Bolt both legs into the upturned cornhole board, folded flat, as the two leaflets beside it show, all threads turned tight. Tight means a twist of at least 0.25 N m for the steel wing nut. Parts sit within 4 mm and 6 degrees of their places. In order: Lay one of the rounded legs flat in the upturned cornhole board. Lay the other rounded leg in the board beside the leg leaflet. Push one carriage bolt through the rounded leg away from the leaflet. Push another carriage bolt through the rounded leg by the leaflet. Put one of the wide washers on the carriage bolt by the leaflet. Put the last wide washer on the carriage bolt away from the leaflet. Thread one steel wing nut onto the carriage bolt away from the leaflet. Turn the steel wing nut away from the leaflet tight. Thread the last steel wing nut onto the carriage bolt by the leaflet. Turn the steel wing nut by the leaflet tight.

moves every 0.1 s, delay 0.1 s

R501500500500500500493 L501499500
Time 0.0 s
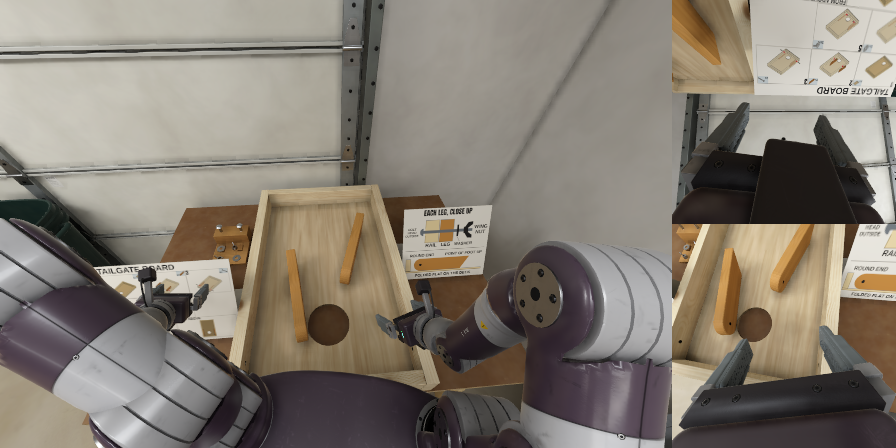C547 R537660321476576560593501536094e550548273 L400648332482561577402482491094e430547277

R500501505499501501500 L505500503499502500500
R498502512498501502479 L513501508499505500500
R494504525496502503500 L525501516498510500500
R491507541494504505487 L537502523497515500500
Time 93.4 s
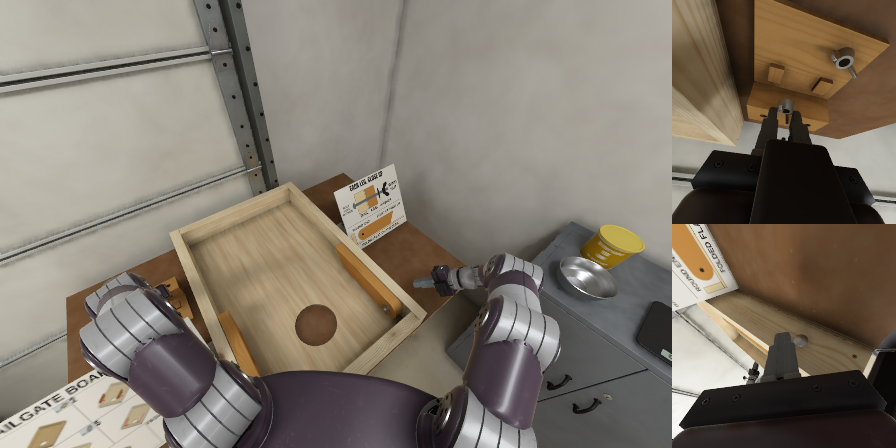C547 R571709368428564526542570442000e591618318 L342709360465582545426505433020e400610305

R502523488 L532473532514494484500
R502526486 L542476535515494480500
R501525487 L551484534514494477500
R501519490 L557492530512494474500
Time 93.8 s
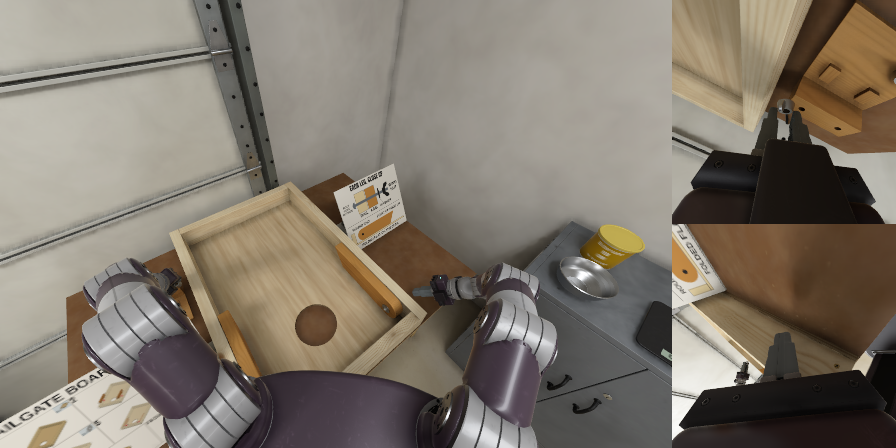C547 R572719363428564526541570442000e592627316 L357699374481579558438536430020e404602309

R501512493 L561498527510494473500
L562503522507494472500
R500501499 L562507516505494472500
R500499499 L564511510502495472500
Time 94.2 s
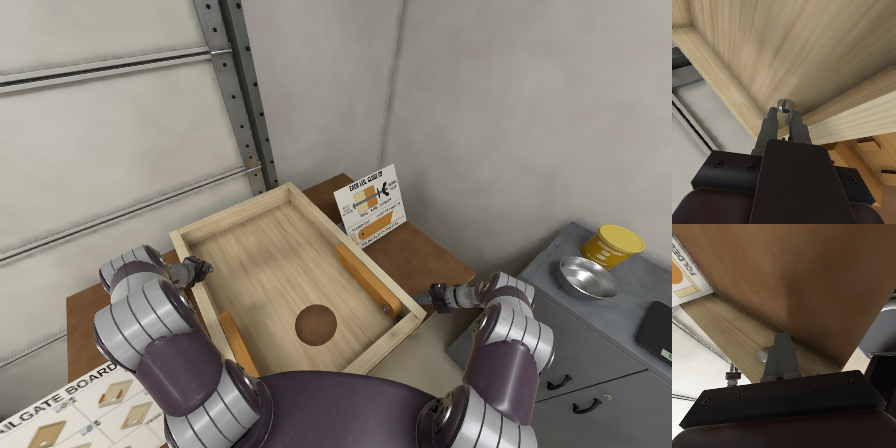C547 R572724361428564526542570442000e592630315 L384700385506574567466564431020e408602315

L564513505500495472500
L565516502498495471500
L564517499496495471500
L564516494493495471500
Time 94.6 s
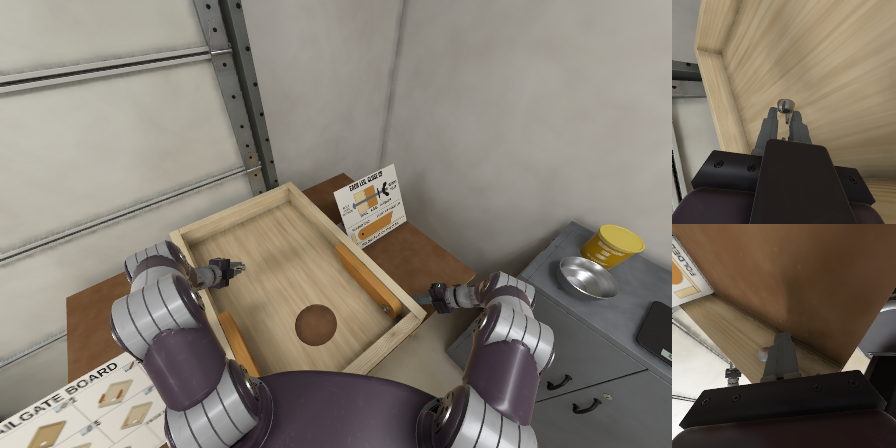C547 R572724361428564526542570442000e592629315 L412706387531568567501570429020e414608321

L565514489490496471500
L564511484486496471500
L564508481483496471500
Re500501499 L563505479481496473500e523512507
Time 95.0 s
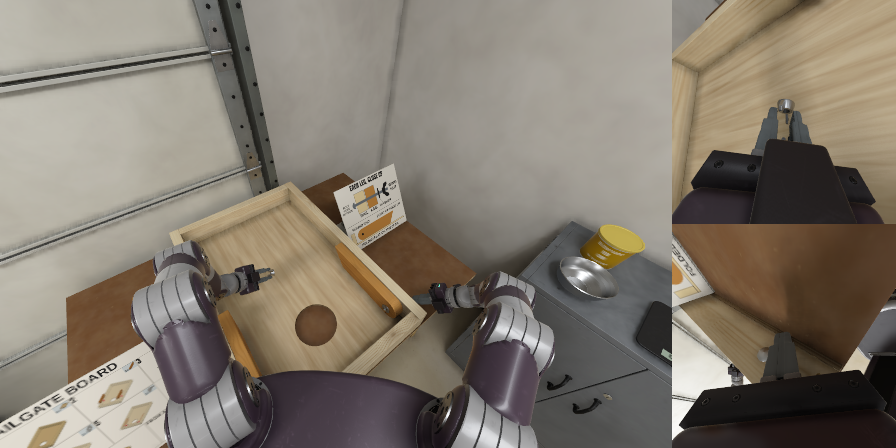C547 R572724361428564526542570442000e592629315 L440712382554561559534548419020e421613327

L563504477479496474500
L563504476478495476500
L562504475478495478500
L561503476477496479500
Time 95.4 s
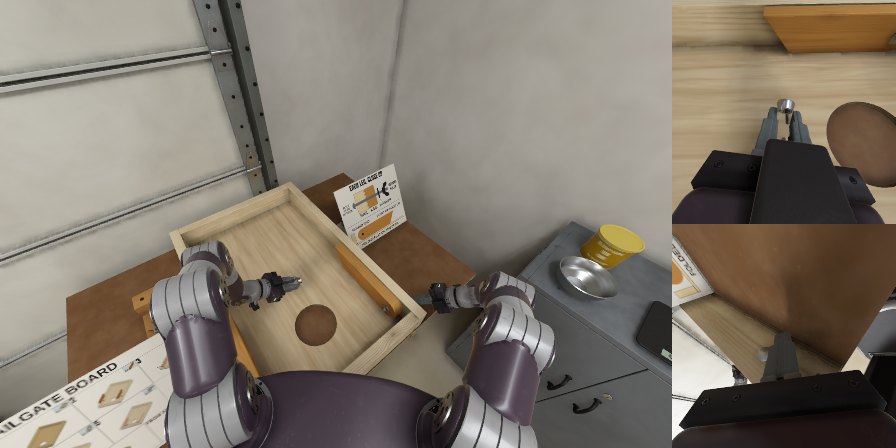C547 R572724361428564526542570442000e592629315 L467714373571554545551505414020e432617330

L561503476476496480500
L560503475476496481500
L561502475475497481500
L561501476474498482500
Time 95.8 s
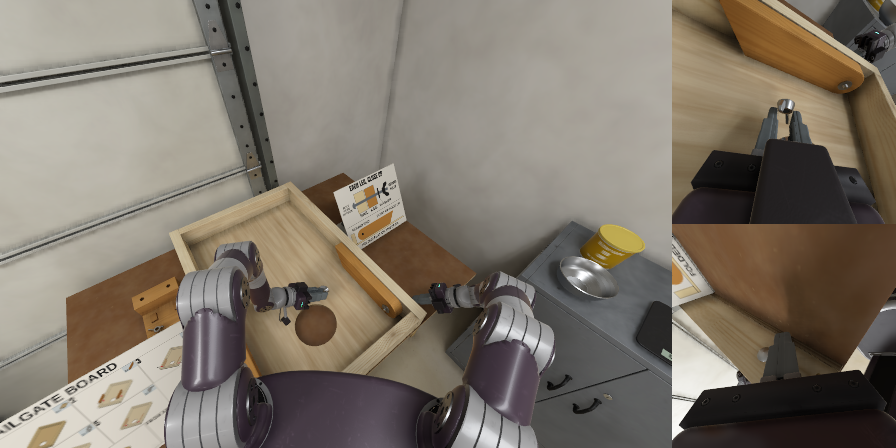C547 R572724361428564526542570442000e591629314 L494716363583545531551459424020e448623334

L559500476474498483500
L558496477474500484500
L555493479475502485500
L543493483480503488500
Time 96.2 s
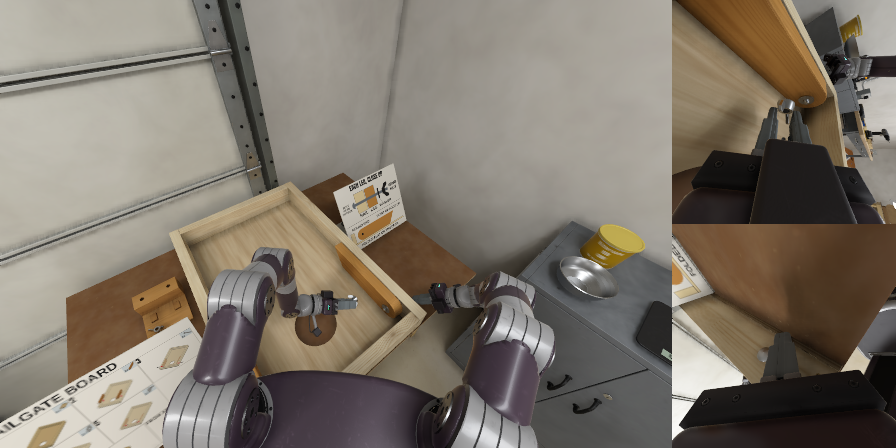C547 R571724361428564526542570442000e591629314 L521716353593533516537422449020e467629333

L527495488486502492500
L513497494493501496500
L503498497
hold
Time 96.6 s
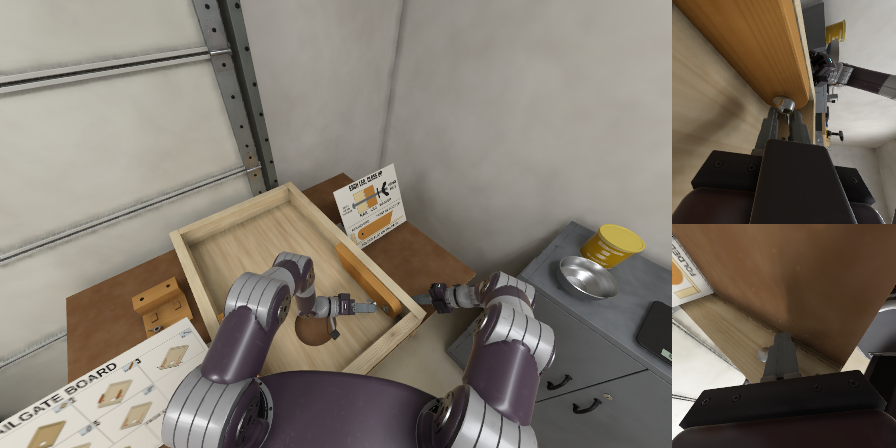C547 R571724361428564526542570442000e591629315 L531714349596526509528411463020e472631333

hold
hold
hold
hold
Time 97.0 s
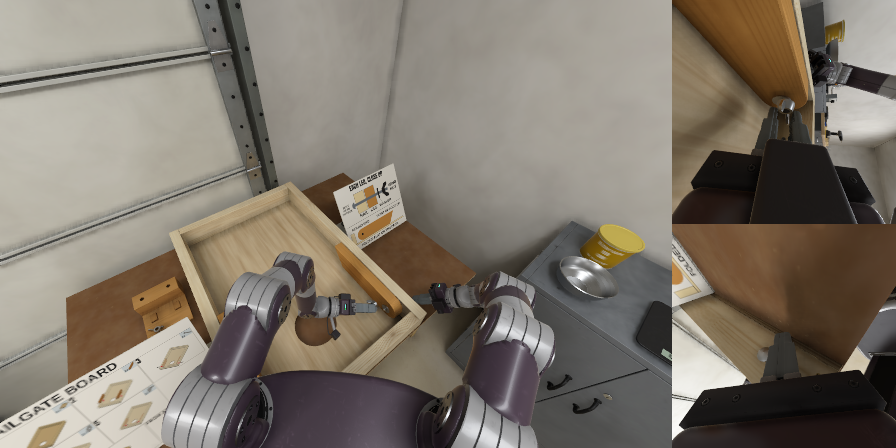C547 R571724361428564526542570442000e591629315 L531714349596526509528411463020e472631333

R498499499 L498500499
hold
L498499500
hold
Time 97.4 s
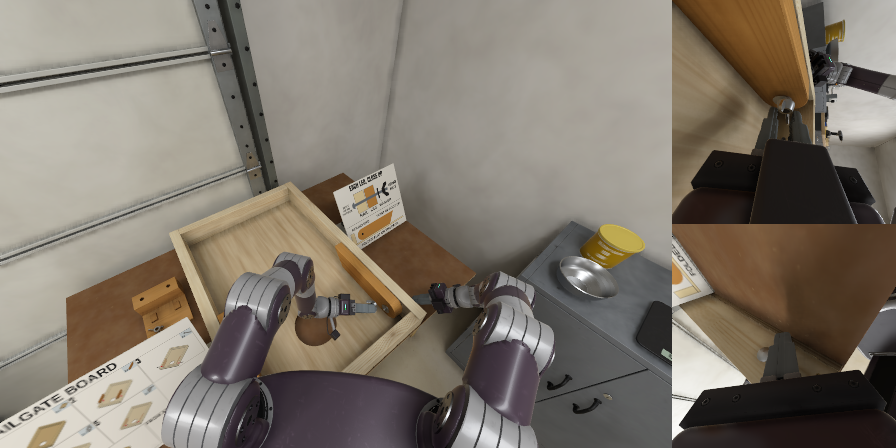C547 R571724361428564526542570442000e591629315 L531714349596526509528411463020e471632333

hold
hold
hold
R497497501 L502501497
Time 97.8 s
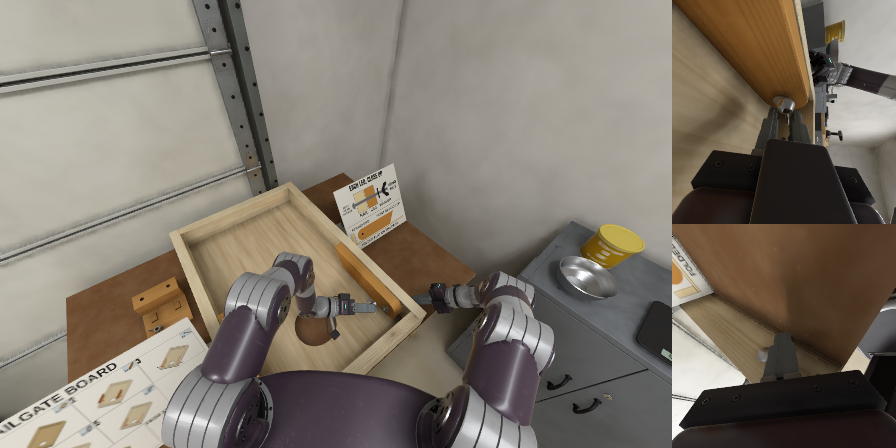C547 R571724361428564526542570442000e591629315 L531714349596526509528411463020e471632333

R495496503 L505503494
R492494505 L509506491
R489491508 L513509488
R486489510 L512508490
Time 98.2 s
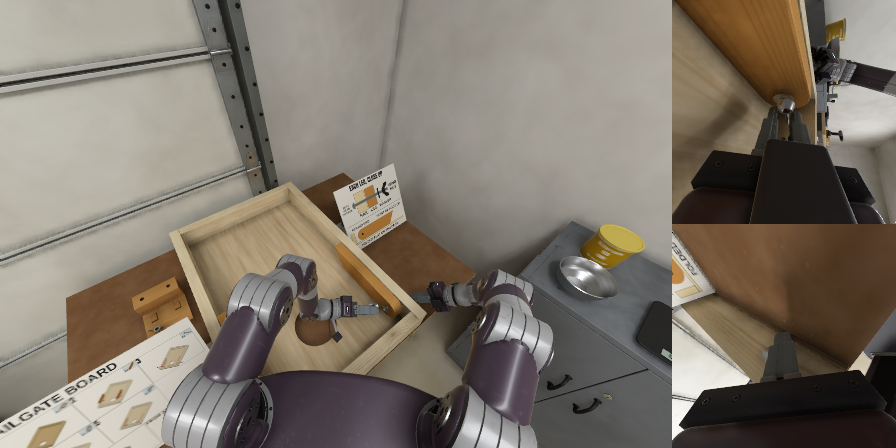C547 R569722363428564526542570442000e589627316 L535717346596526508527411463020e475635331

R485489510 L510506494
R487492505 L508503499501500501500
R490496499 L505500503504500503500
R492498496 L502500502512501509500
